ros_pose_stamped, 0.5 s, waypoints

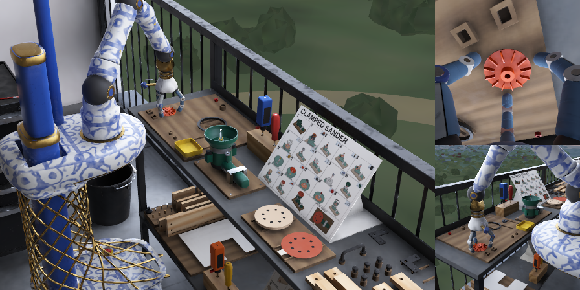R 423 232 26, 0 0 -100, 80 59 0, 82, tips 0 -49 147, 42 24 146, -43 24 146. Base. Camera -596 -2048 1298, 42 76 -50, 88 -48 0
pose: {position: {x: 0.4229, y: 0.2323, z: 0.0265}, orientation: {x: 0.451, y: 0.893, z: 0.002, w: 0.000}}
gripper: {position: 0.0825}
thumb: {thumb_x: 0.0000, thumb_y: -0.0495, thumb_z: 0.1468}
index: {index_x: 0.0424, index_y: 0.0244, index_z: 0.1464}
middle: {middle_x: -0.0430, middle_y: 0.0243, middle_z: 0.1463}
base: {forward: 0.0000, left: 0.0000, turn_left: 0.000}

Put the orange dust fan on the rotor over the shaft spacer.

pose: {position: {x: 0.4227, y: 0.2323, z: 0.0256}, orientation: {x: 0.450, y: 0.893, z: 0.000, w: -0.001}}
gripper: {position: 0.0667}
thumb: {thumb_x: 0.0000, thumb_y: -0.0395, thumb_z: 0.1465}
index: {index_x: 0.0368, index_y: 0.0212, index_z: 0.1464}
middle: {middle_x: -0.0359, middle_y: 0.0210, middle_z: 0.1463}
base: {forward: -0.0001, left: 0.0002, turn_left: 0.000}
